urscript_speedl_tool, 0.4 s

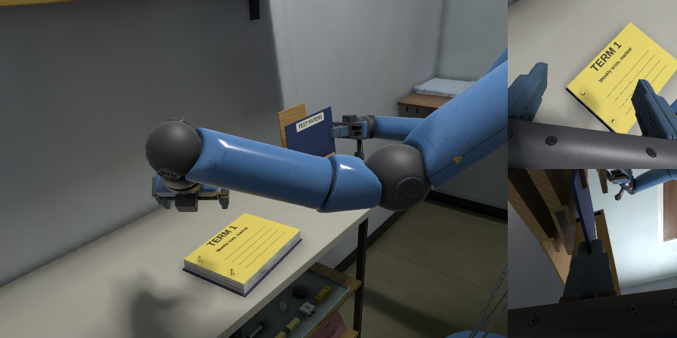R 206 417 1172, -67 -19 -72, 74 -14 -66, 2. L -125 360 684, -3 72 70, 100 5 0, 94. Base. Camera 1336, -2 41 91, 100 5 0

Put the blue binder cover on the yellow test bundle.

speedl(in_tool([-0.038, 0.000, 0.025, 0.00, 0.00, 0.00]), a=5) # right
rq_move(254) # right
speedl(in_tool([0.000, 0.000, 0.000, 0.00, 0.00, 0.00]), a=5) # left
rq_move(0) # left
set_base([0.000, 0.000, 0.000])
